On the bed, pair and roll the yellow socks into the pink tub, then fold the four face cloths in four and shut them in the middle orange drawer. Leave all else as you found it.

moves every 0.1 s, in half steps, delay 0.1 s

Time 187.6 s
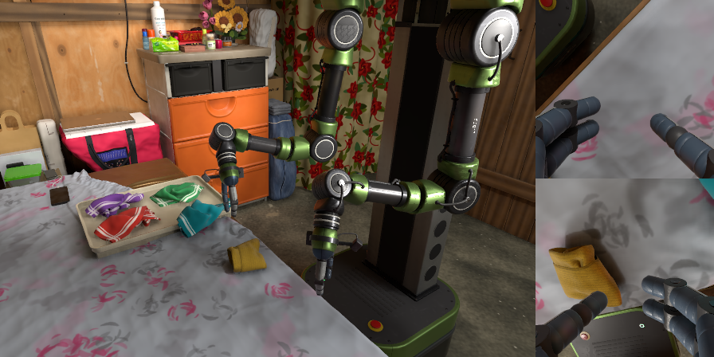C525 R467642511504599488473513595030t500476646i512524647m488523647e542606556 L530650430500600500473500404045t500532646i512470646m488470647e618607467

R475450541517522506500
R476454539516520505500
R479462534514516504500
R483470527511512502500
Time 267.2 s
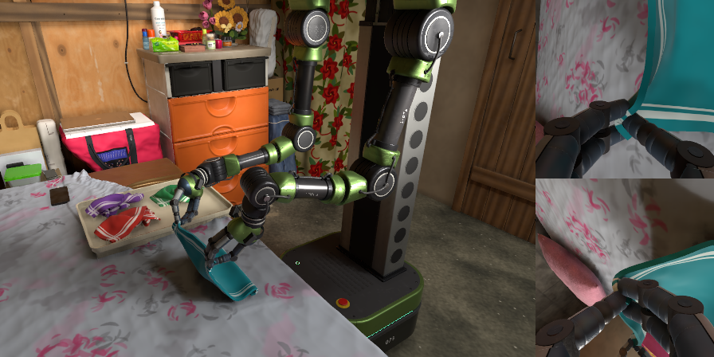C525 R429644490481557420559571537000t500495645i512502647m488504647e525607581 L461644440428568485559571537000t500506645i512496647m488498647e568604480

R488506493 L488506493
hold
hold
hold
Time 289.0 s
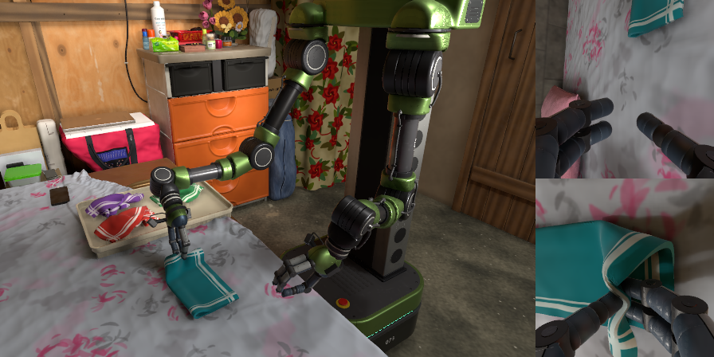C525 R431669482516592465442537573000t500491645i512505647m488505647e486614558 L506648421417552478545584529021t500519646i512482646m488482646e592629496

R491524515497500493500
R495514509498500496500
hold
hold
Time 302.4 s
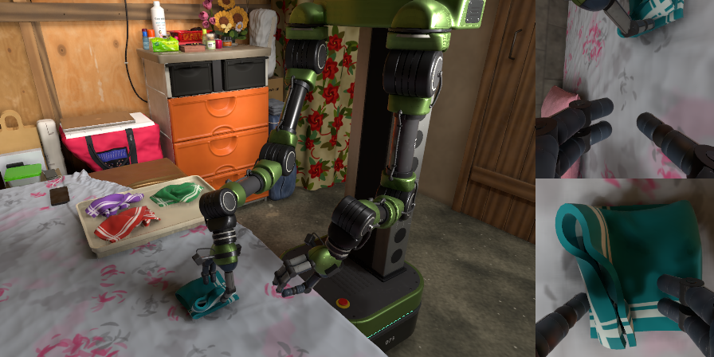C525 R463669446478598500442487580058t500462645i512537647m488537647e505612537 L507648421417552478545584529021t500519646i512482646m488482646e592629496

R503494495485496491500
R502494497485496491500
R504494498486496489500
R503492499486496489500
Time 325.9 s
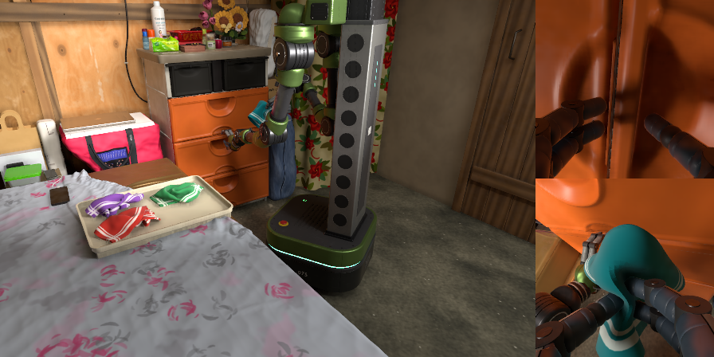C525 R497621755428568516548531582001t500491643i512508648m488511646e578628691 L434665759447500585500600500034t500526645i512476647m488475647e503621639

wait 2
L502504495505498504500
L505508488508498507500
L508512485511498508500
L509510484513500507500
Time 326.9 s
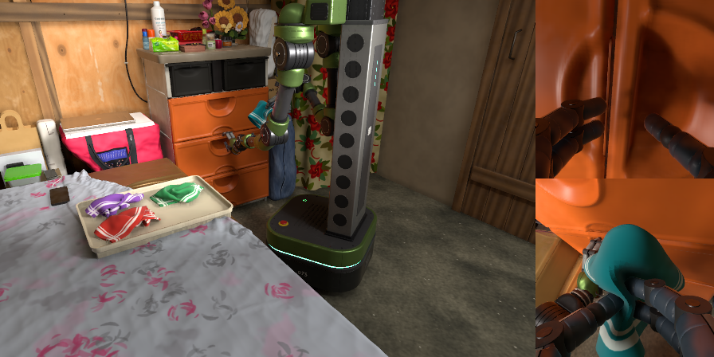C525 R497621755428568516548531582001t500491643i512508648m488511646e578628691 L436667757446491584495600507034t500526645i512476647m488475647e504622638

hold
hold
Lt500496500i500484500m500484500
Li500480502m500480502
Li500480501m500480501
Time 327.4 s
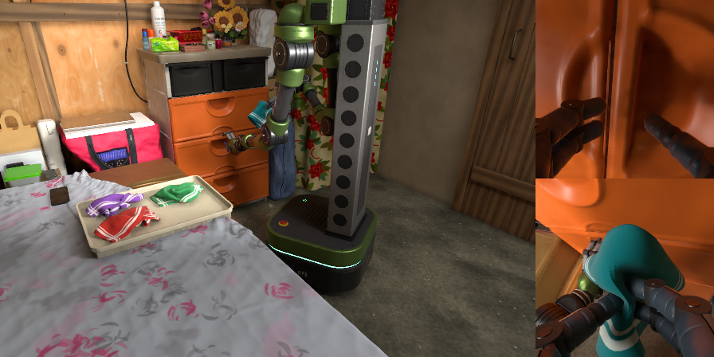C525 R497621755428568516548531582001t500491643i512508648m488511646e578628691 L436668757446491584495600507039t500525645i512470647m488469647e504622638

Li500479499m500479499
Li500479498m500479498
Li500479497m500479497
Li500482496m500481496
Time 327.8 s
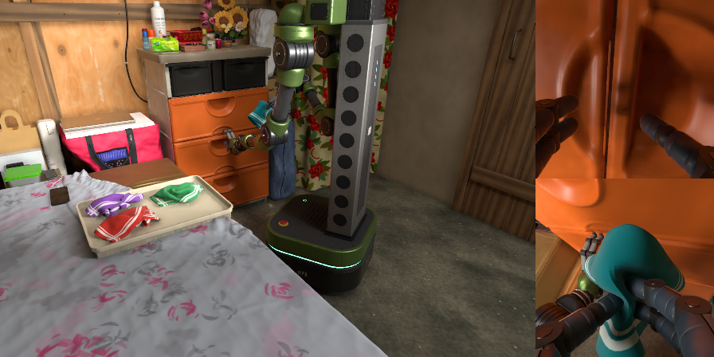C525 R497621755428568516548531582001t500491643i512508648m488511646e578628691 L436668756446491584495600507062t500522645i512444647m488443647e504622638

Li500486497m500485496
Li500489498m500488497
Li500492499m500491498
Li500492498m500493498
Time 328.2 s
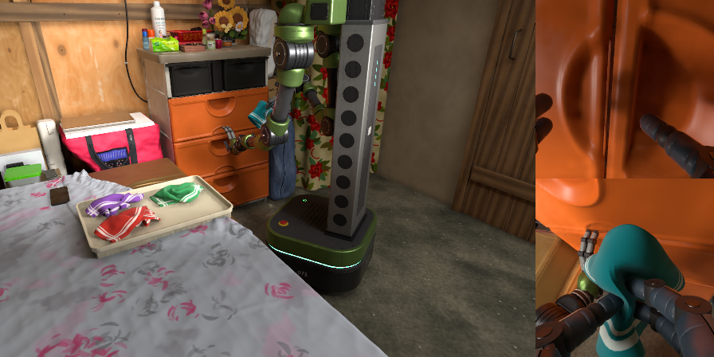C525 R497621755428568516548531582001t500491643i512508648m488511646e578628691 L436668756446491584495600507079t500522645i512427644m488425643e504622638

Li500493498m500493498
Li500493498m500493498
Li500493498m500494498
L500498500i500494497m500494497
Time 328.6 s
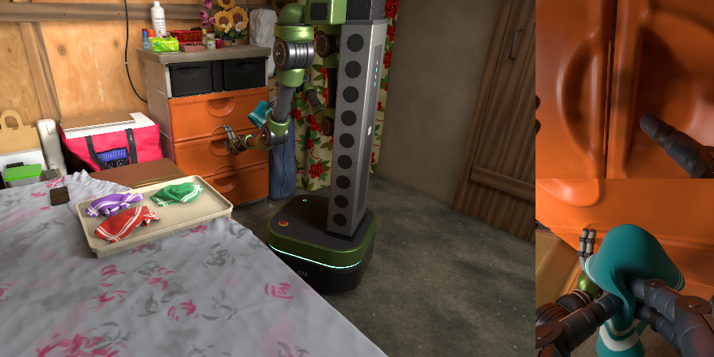C525 R497621755428568516548531582001t500491643i512508648m488511646e578628691 L436668756446491584495600507088t500522645i512418642m488416641e504622638

L497498504i500493497m500493497
L495498507i500494497m500494497
L494498510i500495498m500495498
L494498510i500497498
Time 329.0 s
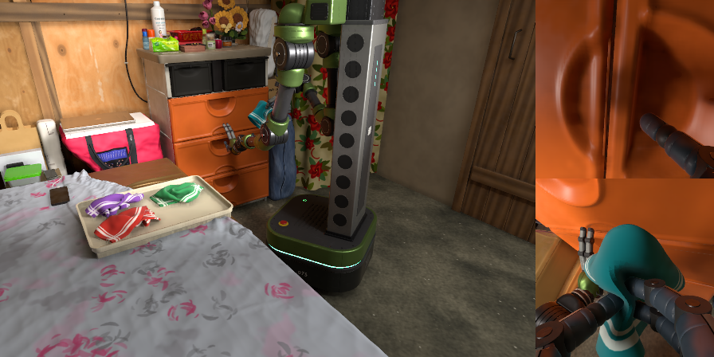C525 R497621755428568516548531582001t500491643i512508648m488511646e578628691 L435668757446491584495600507096t500522645i512410638m488409638e503621639

L494498510i500498499
L495498507
L494498510
L494498510500502500500
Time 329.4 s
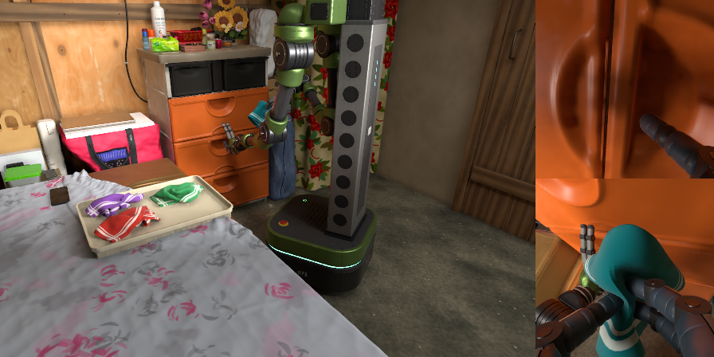C525 R497621755428568516548531582001t500491643i512508648m488511646e578628691 L434668759446491584495600507098t500522645i512407637m488407637e502620641

L494498510
L493498508
L495498507
L494498510
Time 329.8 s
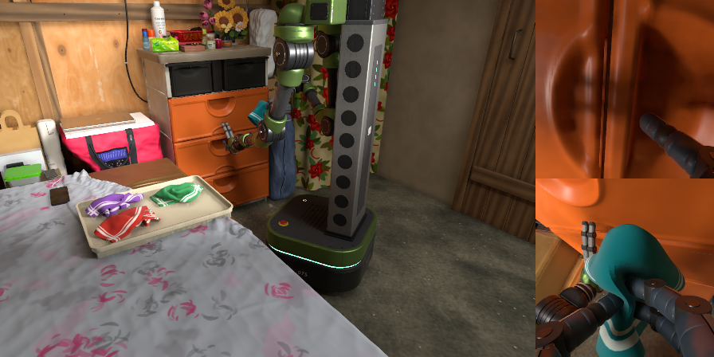C525 R497621755428568516548531582001t500491643i512508648m488511646e578628691 L433668761447491584495600507098t500522645i512407637m488407637e501619643

L494498510
L494498510
L496498509
L494498510
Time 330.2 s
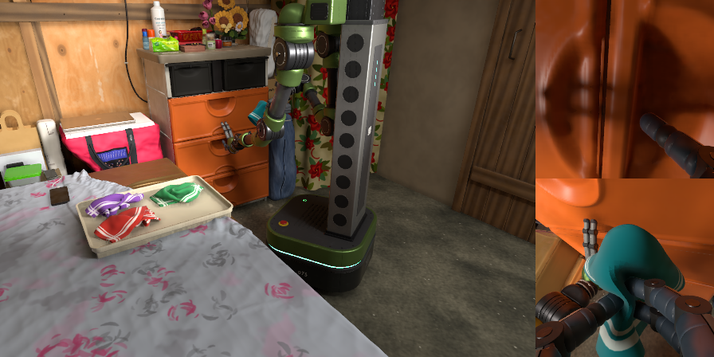C525 R497621755428568516548531582001t500491643i512508648m488511646e578628691 L432668762447491584495600507098t500522645i512407637m488407637e499618646

L494498510
L493498508
L502498499m500501500
Lm500499498
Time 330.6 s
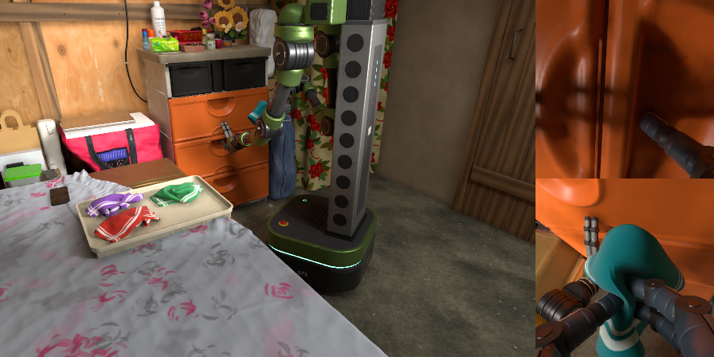C525 R497621755428568516548531582001t500491643i512508648m488511646e578628691 L431668764447491584495600508099t500522645i512406636m488406636e498617647

Li500503502m500498497
Li500503502m500500498
Li500503503m500501501
hold
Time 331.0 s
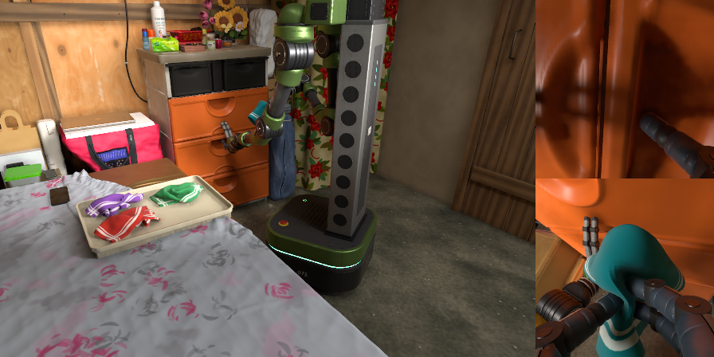C525 R497621755428568516548531582001t500491643i512508648m488511646e578628691 L432667764447491584495600508098t500522645i512408637m488406634e499617647

L499498498m500501502
Li500501500
L500496496499500498500i500493494m500501501
L503494496i500493494
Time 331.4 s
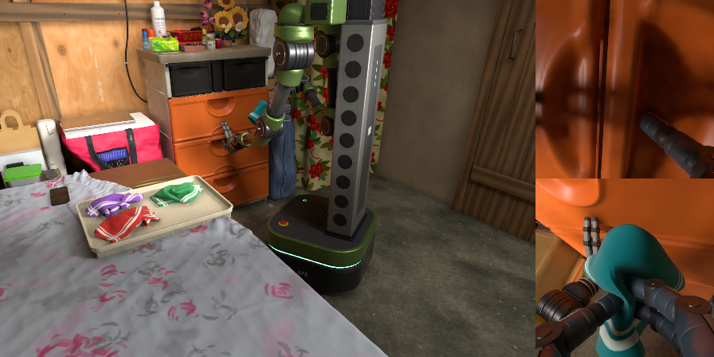C525 R497621755428568516548531582001t500491643i512508648m488511646e578628691 L432668763447491584495600508098t500522645i512408638m488407636e499617647

L503492496i500493494
L502490499i500493494
L501490497i500493494
L499490498i500495495
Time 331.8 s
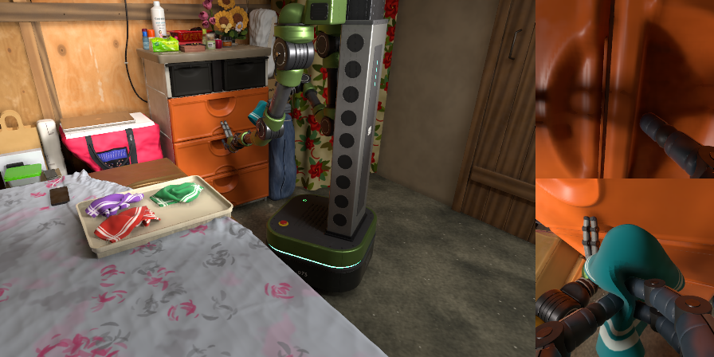C525 R497621755428568516548531582001t500491643i512508648m488511646e578628691 L432667763447492584496600507099t500522645i512406636m488407637e500618645

L499488498i500496497
L502488499
L502490499i500497498
L502490499i500500499
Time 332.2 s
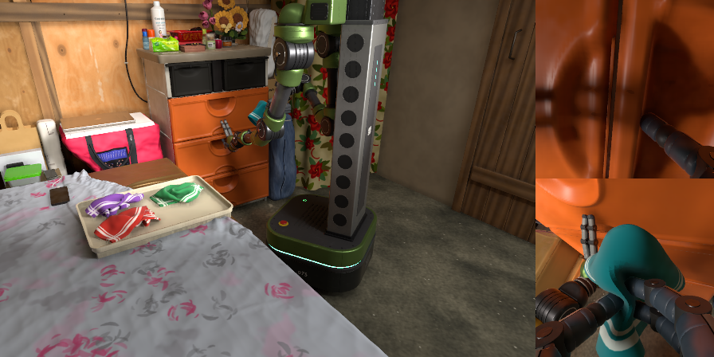C525 R497621755428568516548531582001t500491643i512508648m488511646e578628691 L432665763447492584496600507100t500522645i512403634m488407637e500618645

L502490499i500502501
L501488497t500498500i500504503
L502488499t500497499i500504502
L500486500t500494499i500503502
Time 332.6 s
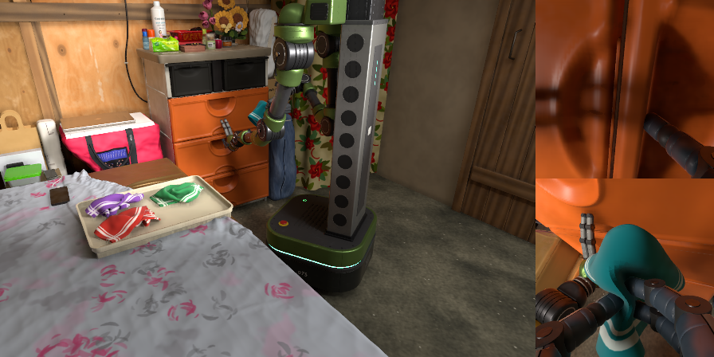C525 R497621755428568516548531582001t500491643i512508648m488511646e578628691 L432664763447492584496600507102t500525646i512405635m488407637e500619644

L500486500t500491498
L500484500t500488497
L502498499t500485495
L500498500t500481493
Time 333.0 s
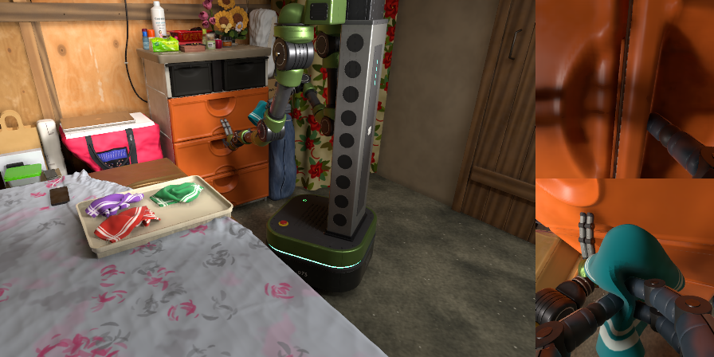C525 R497621755428568516548531582001t500491643i512508648m488511646e578628691 L432664763447492584496600507102t500526647i512407636m488407637e501619644

Lt500478492
Lt500478492
Lt500478492
Lt500479493m500501501
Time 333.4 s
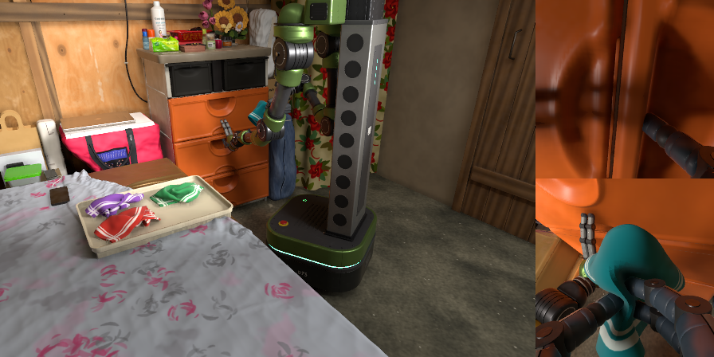C525 R497621756428568516548531582001t500491643i512508648m488511646e578628691 L432665763447492584496600507097t500521645i512407636m488407636e500619644

Lt500481493
Lt500483495
L503486496t500486495
L505488493t500488496m500501500
L506488490t500490496
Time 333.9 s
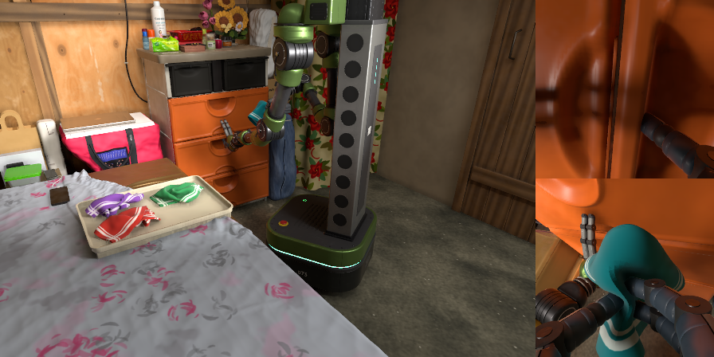C525 R497621755428568516548531582001t500491643i512508648m488511646e578628691 L432665763447492584496600507096t500520645i512407636m488407637e500619644

L507488487t500490497
L509490486t500491496
L509492486m500499500
L509492486t500489495
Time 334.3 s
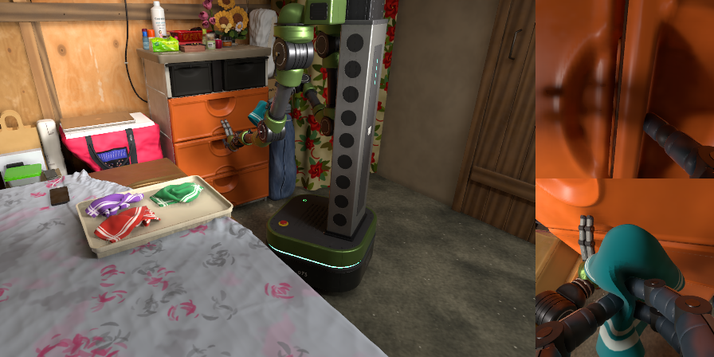C525 R497621755428568516548531582001t500491643i512508648m488511646e578628691 L433664761447492584496600507099t500524646i512407636m488408637e502620642

L509494484t500486495
L509494484t500484495
L509494484t500483495
L509494486t500482495
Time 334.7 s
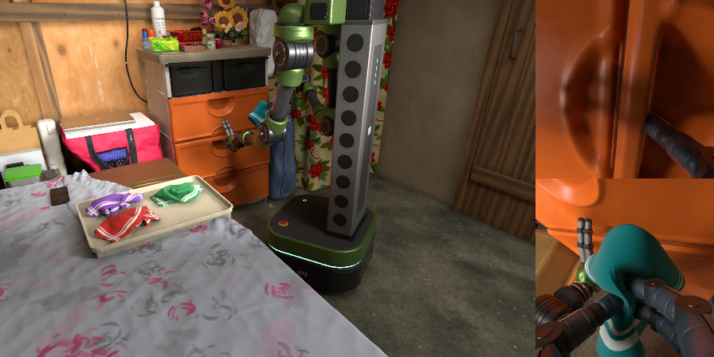C525 R497621755428568516548531582001t500491643i512508648m488511646e578628691 L434664760447492584496600507099t500523645i512407636m488407637e503621639

L509492486t500482495
L509490486
L509490486t500484496
L507490487t500485496
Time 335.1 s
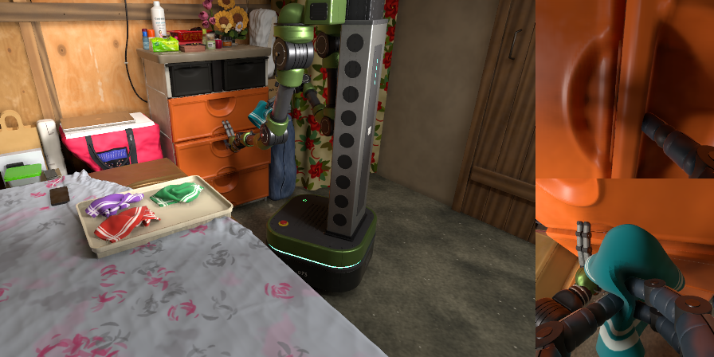C525 R497621755428568516548531582001t500491643i512508648m488511646e578628691 L435665758447492584496600507097t500521646i512407636m488407637e504622637

Lt500486495
Lt500486494
Lt500487493
Lt500488493
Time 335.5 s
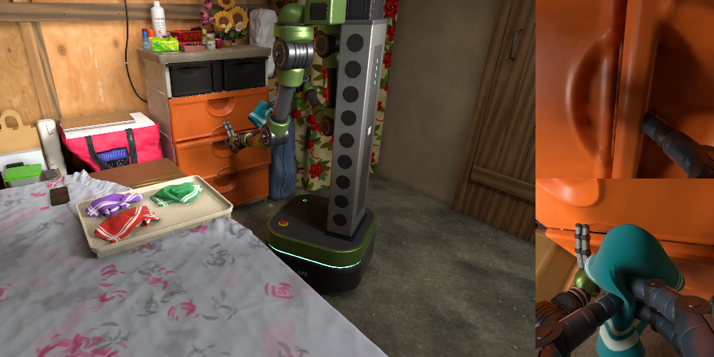C525 R497621755428568516548531582001t500491643i512508648m488511646e578628691 L436665757447492584496600507098t500522646i512407636m488407637e505623636

Lt500488493
Lt500488494
Lt500488496
Lt500488498
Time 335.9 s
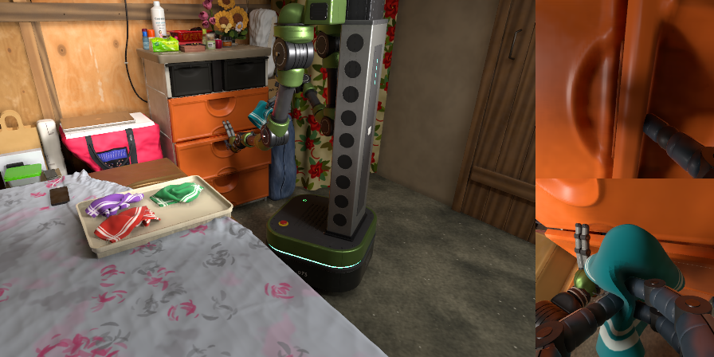C525 R497621755428568516548531582001t500491643i512508648m488511646e578628691 L436665757447492584496600507098t500522644i512407636m488407637e505623636

L503492494t500487500
L506492490t500487501
L509492484
L514492476
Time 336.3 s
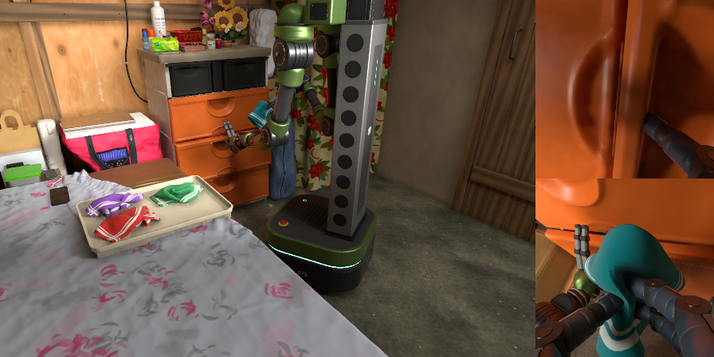C525 R497621755428568516548531582001t500491643i512508648m488511646e578628691 L436664756447492584496600507099t500523648i512407636m488407637e505623635

L520492469t500485495
L523494463t500487494
L526494459t500492495
L525494457t500495495
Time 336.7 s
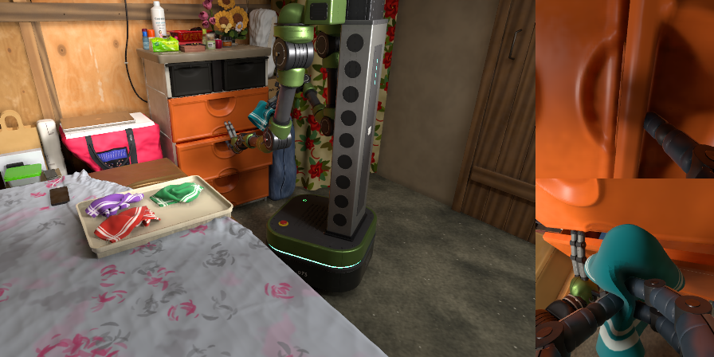C525 R497621755428568516548531582001t500491643i512508648m488511646e578628691 L439664751447492584496600507100t500525647i512407636m488407637e508625630

L526494456t500495495
L526498456t500492494
L526500456t500487493
L525500454t500483494
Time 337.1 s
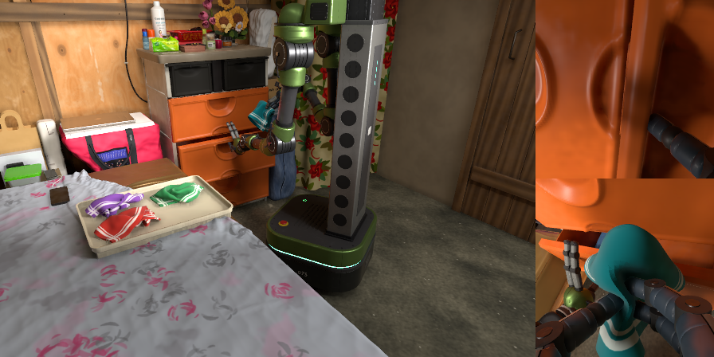C525 R497621755428568516548531582001t500491643i512508648m488511646e578628691 L443664745447492584496600507102t500526644i512407636m488407637e512627623

L525498454t500479495
L526496456t500484499
L526494456t500487501
L525492457t500487501
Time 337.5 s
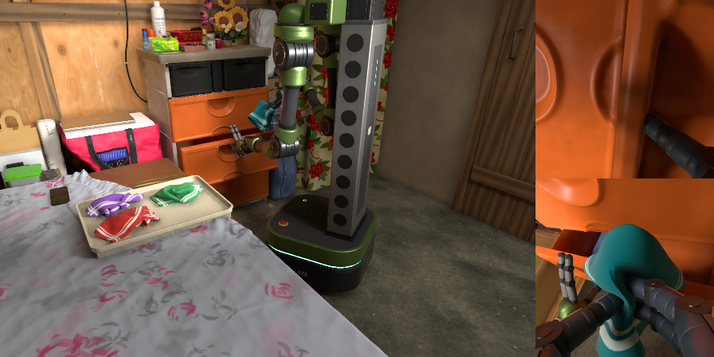C525 R497621755428568516548531582001t500491643i512508648m488511646e578628691 L447664739447492584496600507100t500524646i512407636m488407637e516629616

L526494456t500485499
L526496456t500482496
L526496456t500482493
L526494456t500488494
